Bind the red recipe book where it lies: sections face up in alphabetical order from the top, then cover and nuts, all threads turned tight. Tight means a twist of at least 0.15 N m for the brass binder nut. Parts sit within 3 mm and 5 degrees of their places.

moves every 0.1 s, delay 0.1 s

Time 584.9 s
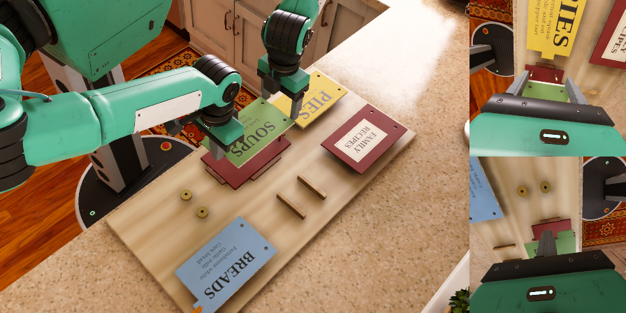C554 R490685380499600499432500573000e425598323 L525685415502600501569500427078e560609498

R502504505
L495500497
hold
hold
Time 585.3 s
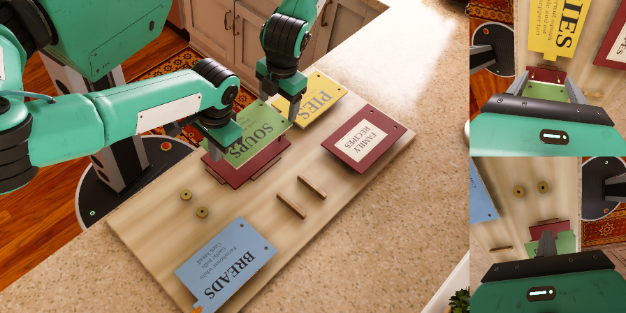C554 R489688381498600499432500573000e426598324 L524688416501600501569500427078e560610498

hold
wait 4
R502504504 L494504497
R502510503 L494510496
R502514503 L494514496
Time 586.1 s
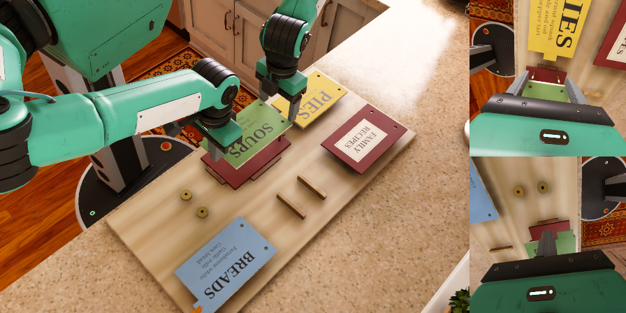C554 R489688381498600499432500573000e426598324 L524688416501600501568500427078e560610498

R503513504 L495513496
R503511505 L495511497
R503508505 L495508497
R502506505 L495507497
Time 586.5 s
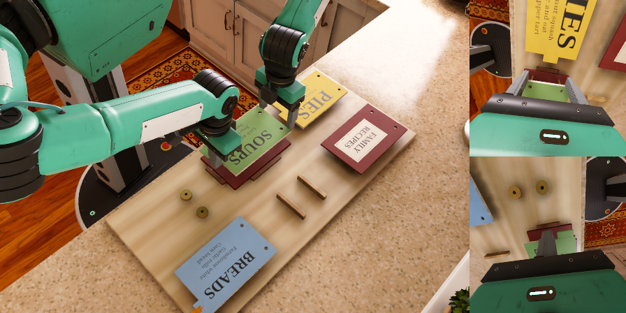C554 R489695381498600499432500573000e427602323 L524694415501600501569500427078e560613496

R502506504 L495507497
R503506504 L495506497
R503505504 L495505497
R503502504
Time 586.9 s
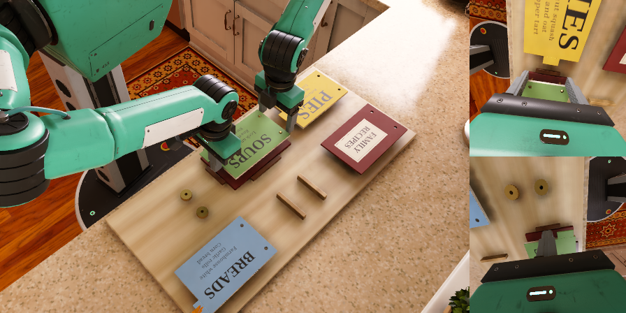C554 R489698381498600499432500573000e428604323 L524698415501600501569500427078e560615496

L495500497
hold
hold
R503504505 L495504497
R503509504 L496509498
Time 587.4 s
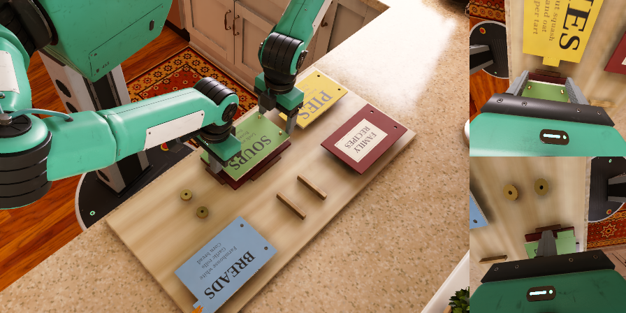C554 R489699381498600499432500573000e429604323 L524699415501600501569500427078e560616496

R501510503 L498510499
R499505500 L500506500
R497494499e495497498 L501494502
R496482499e492489499 L502482504
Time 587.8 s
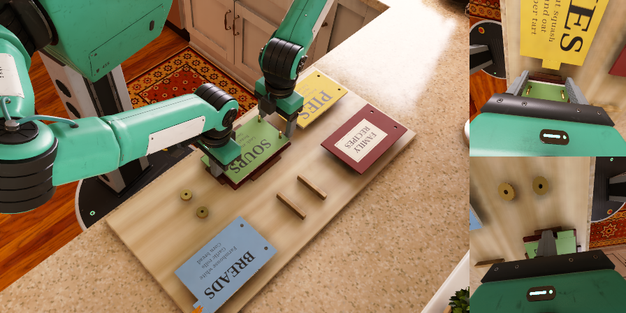C554 R489703381499600500432500573000e429607323 L524703415500600501568500427078e561618496

R501471504e495484502 L505472507
R508468510 L510470512
R521477521 L522478522e500489531
R532491531 L531491531e500496540
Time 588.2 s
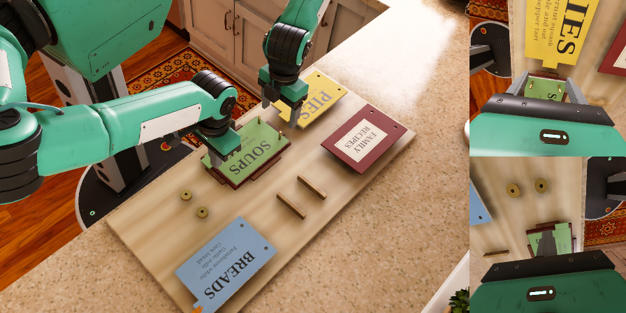C554 R490693382500600500432500573000e427601324 L527693418500600500568500427078e561614502

R538499537 L538499537
R539500538500500500540 L540501539
R538501538500500499540 L539500539
R538500538500500499538 L538499538
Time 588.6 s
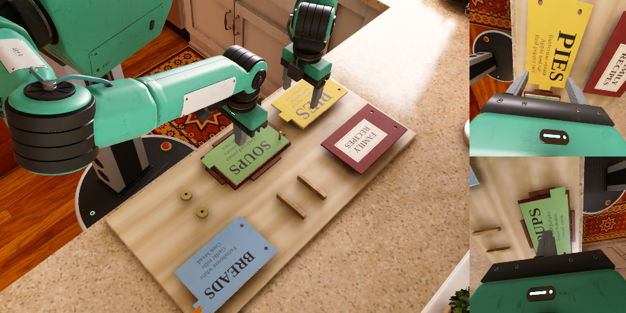C554 R505691396499600500431499573006e444601334 L542692432500600500568500427078e560614521

R537500537e538507536 L537500537e492504540
R535500535e535508536 L536500536
R530500530e528506532 L531500531
R524500524e522508526 L525499525
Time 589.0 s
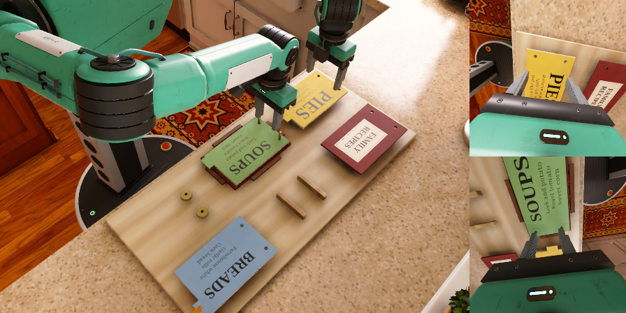C554 R521691412499600500431500573044e460604349 L558692448500600500568500427078e556616539

R517499517 L516499517
R510499511 L510499510
R504499505 L504499505
hold
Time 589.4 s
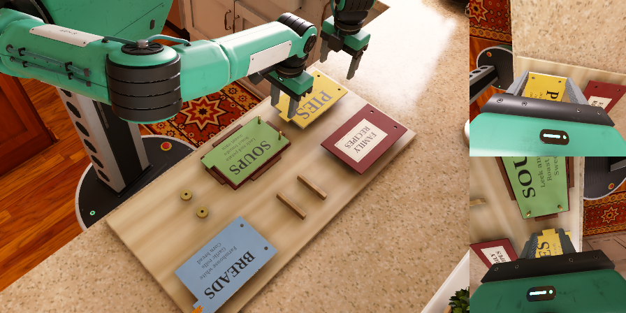C554 R529692420500600500432500573044e466606357 L566692456500600500568500427078e554617546

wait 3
R499499500
hold
R499499499 L498499498
hold
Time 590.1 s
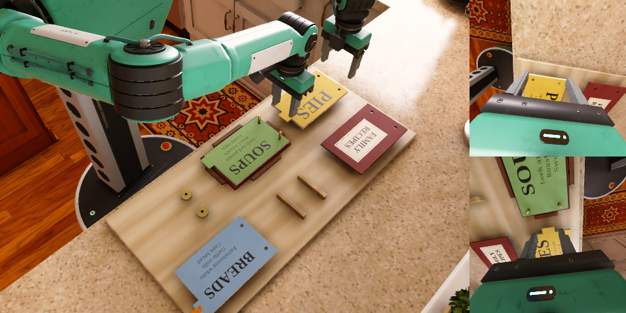C554 R530692420500600500431500573044e467606357 L566692456500600500568500427078e554617547

hold
hold
R499506500 L498505500
R498512500 L498511499
R498518500 L499517498
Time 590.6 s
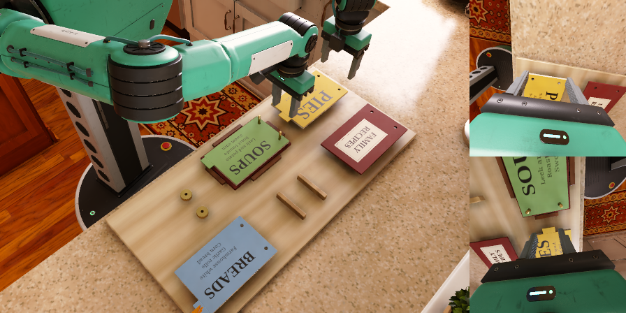C554 R530692420500600500431500573044e467607357 L566692456500600500568500427078e554618546

R499519500 L499518498
R499518501 L498516499
R500513503 L497512499
R502507504 L495506497
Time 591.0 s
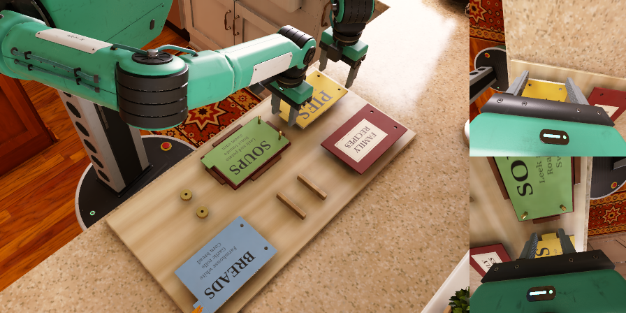C554 R530700420500600500432500573044e468611358 L566700455500600500568500427078e555620544

R504501504 L494502495
R503499503 L495499495
hold
hold
